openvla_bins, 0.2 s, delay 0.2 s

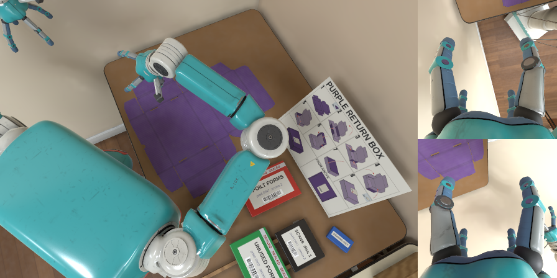R -204 -207 781, -53 -9 84, -69 -54 -49, 126, tips 0 -73 123, 72 0 123, 0 72 123, -72 0 123. L -536 -326 784, 0 32 95, 85 50 -18, 126, tips 0 73 123, 73 0 123, 0 -73 123, -73 0 123. Base. Camera 1018, -1 -33 -94

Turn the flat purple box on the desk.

143 115 139 161 113 132 255 128 128 128 128 128 128 128 128 128 128 128 128 128 128 128 128 128 128 255 128 128 128 128 128 128 128 128 128 128 128 128 128 128 128
